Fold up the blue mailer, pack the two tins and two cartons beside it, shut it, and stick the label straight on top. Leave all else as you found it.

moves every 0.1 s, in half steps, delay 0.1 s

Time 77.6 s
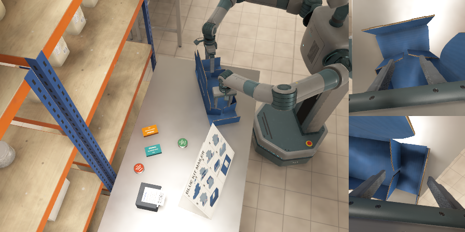C558 R541886580504598480485520597115e588810661 L553882501500600500401500488068e607780445

R505552481
R505524478
R504492479500500500500
R504472484496500500500
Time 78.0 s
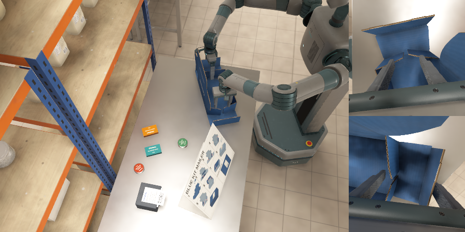C558 R541897577503599486484514598115e586814656 L553882501500600500401500488068e607780445

R503450482486500499500
R504438476475500497500
R505430469464500494500
R506432464458500493500
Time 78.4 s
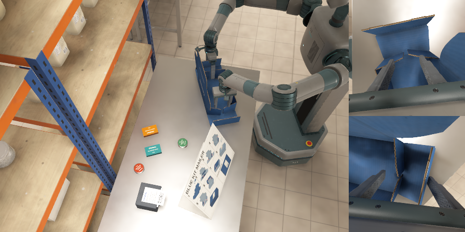C558 R542890574503598478485522596116e587813659 L553882501500600500401500488068e607780445

R508436455454500493500
R509440450452500494500
R509448445448500492500
R511458444445498491500
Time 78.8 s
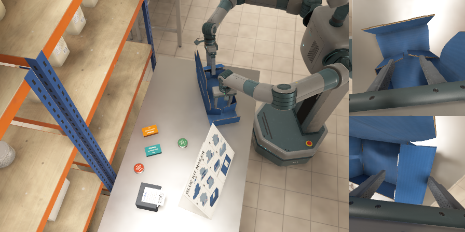C558 R542880569507591459486542590116e590815664 L553882501500600500401500488068e607780445

R510470447444498492500
R509484453446500493500
R504510476459500494500
R500534500474500495461
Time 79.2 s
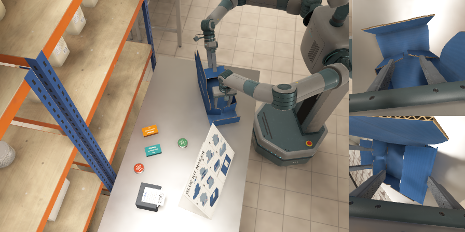C558 R544872562510576436488565575114e593822669 L553882501500600500401500488068e607780445

R499544510
hold
hold
R503524498503500501500
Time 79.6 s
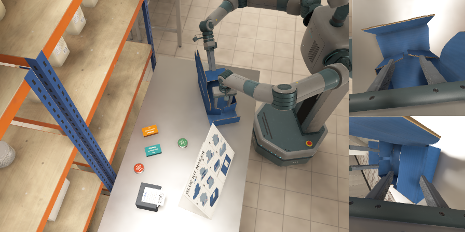C558 R543874563512569429489572568073e595828671 L553882501500600500401500488068e607780445

R504536502523500507500e488476488
R502534511542500514465
R503528512542500514500
hold
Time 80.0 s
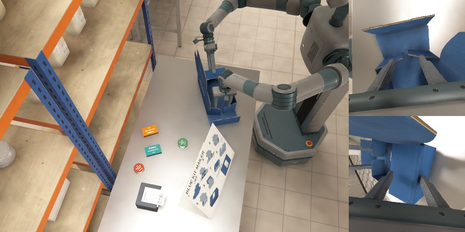C558 R544879564510576436487565575063e594825670 L553882501500600500401500488068e607780445

hold
R501502502508500505500
R507516500525504522500
R515528498547506542500
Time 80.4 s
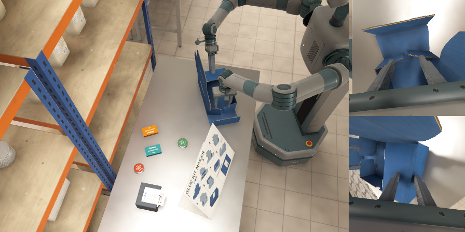C558 R544882565506583445485555582040e593821669 L553882501500600500401499488068e607780445

R521540496561512559500
R522546498562516567500
R516550511555520567500
R511548526543520563468
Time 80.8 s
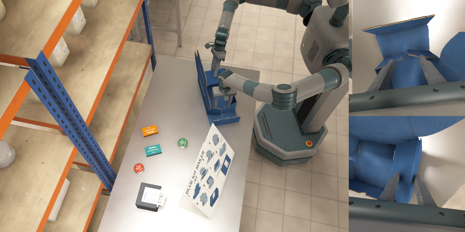C558 R546887565479594471479524595040e589813663 L553882501499600500401499488068e607780445

R504532526527514544500
R503518517513508525500
hold
hold
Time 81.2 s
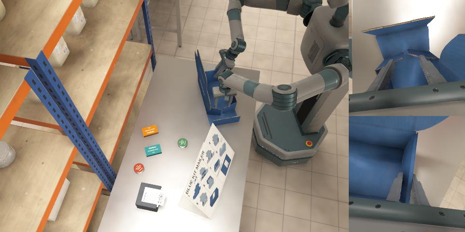C558 R548892567451587490484502599022e586815657 L553882501499600500401499488069e607780445

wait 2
R502508508
R503502505
R503498505
R501494506
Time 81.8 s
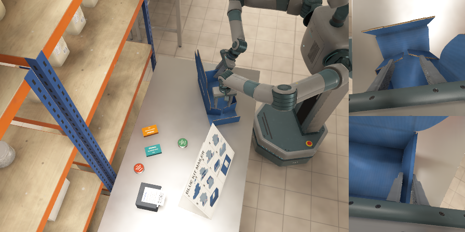C558 R548892567450586490484502599021e586815656 L553882501500600500401500488068e607780445

R501494509
hold
R501498509
hold
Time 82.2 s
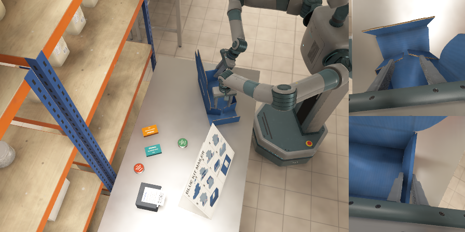C558 R548891567450586491485502599020e586814656 L553882501500600500401500488068e607780445

hold
hold
hold
R500502507504500500521
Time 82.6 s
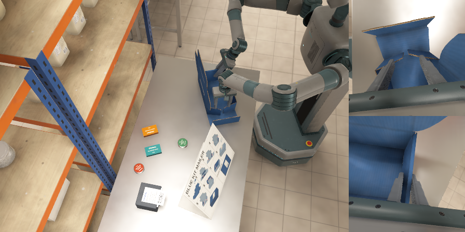C558 R548891568450586491485502599019e586814656 L553882501500600500401500488068e607780445

hold
R500500504
hold
R504498495
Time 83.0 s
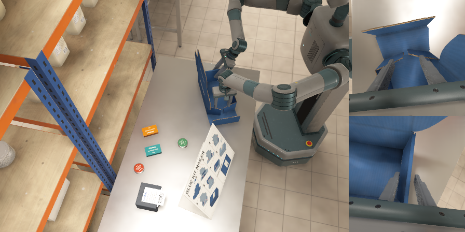C558 R548891569450586492485500599040e586814656 L553882501500600500401500488068e607780445

R506500487
R507508484
R506520487
R503524498
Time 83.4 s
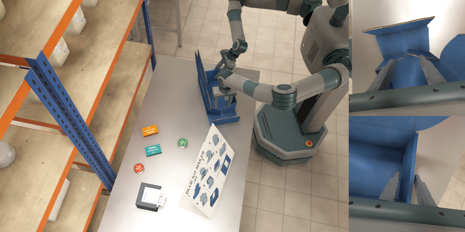C558 R548892567450587492485500599040e585815654 L553882501500600500401500488068e607780445

R499514514
R497502523
R497496518
hold
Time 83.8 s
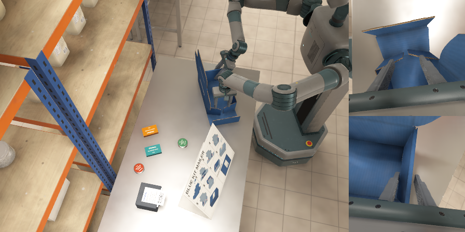C558 R548894569450587492485500599040e586816656 L553882501500600500401500488068e607780445

hold
hold
R501498502500502500468
hold
hold
